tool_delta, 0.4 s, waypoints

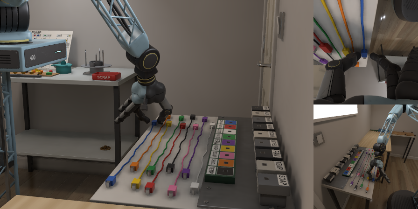R -13 370 1395, 11 86 49, -98 1 20, 25, tips 0 -26 176, 30 123 158, 0 22 178, -30 123 158. Base. Camera 394, 0 22 97, 100 0 0

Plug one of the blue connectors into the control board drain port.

R497509490499500500499t500500500i500502498m500500500r500502498
